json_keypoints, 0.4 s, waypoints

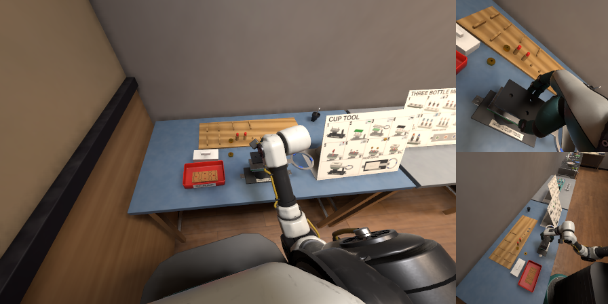R 418 -279 155, 0 0 -100, 99 -17 0, 51, tips 15 13 125, 24 79 126, 7 79 126, -10 42 56, -22 42 51. Base. Head -15 50. Camera 66 -24 663, 62 -17 -77, -26 -97 0
{"arm": {"points": [417.9, -279.4, 274.5, 382.6, -273.4, 154.6, 452.6, -285.5, 154.4], "thumb": [15.2, 13.2, 124.5], "index": [24.1, 79.0, 125.7], "middle": [6.9, 79.3, 125.5], "ring": [-10.3, 41.9, 56.2], "little": [-21.9, 41.8, 51.1]}, "base": [0.0, 0.0, 0.000], "head": [-0.263, 0.872]}

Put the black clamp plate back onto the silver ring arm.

{"arm": {"points": [419.9, -278.9, 264.2, 391.8, -273.8, 144.3, 447.2, -283.9, 144.1], "thumb": [16.5, 30.2, 122.5], "index": [22.7, 69.9, 124.9], "middle": [6.5, 71.1, 123.9], "ring": [-10.5, 42.1, 56.1], "little": [-21.2, 40.9, 51.8]}}
